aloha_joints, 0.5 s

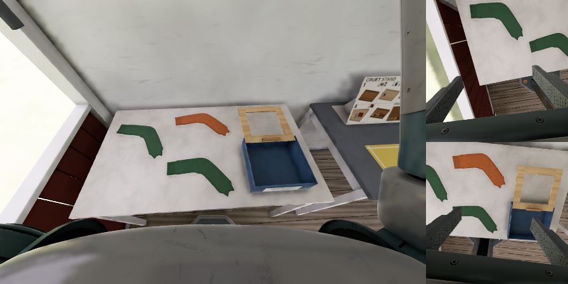R joints 132 -2 -129 38 -36 103 -149, 692 -50 670, 0 0 -100, 0 -100 0, 128. L joints 157 55 -136 85 122 -107 20, 505 499 648, 0 0 -100, 0 -100 0, 128. Torso joints 843. Base. Head 0 56. Camera 124 3 757, 56 0 -83, 0 -100 0
[2.743, 0.958, -2.376, 1.478, 2.129, -1.866, 0.343, 1.00, 2.297, -0.029, -2.247, 0.659, -0.628, 1.802, -2.601, 1.00, 0.843, 0.000, 0.000, 0.000, 0.001, 0.978]

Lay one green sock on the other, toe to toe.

[2.744, 0.957, -2.375, 1.480, 2.129, -1.866, 0.345, 1.00, 2.298, -0.027, -2.247, 0.662, -0.628, 1.801, -2.601, 1.00, 0.843, 0.023, 0.096, -0.026, 0.001, 0.977]
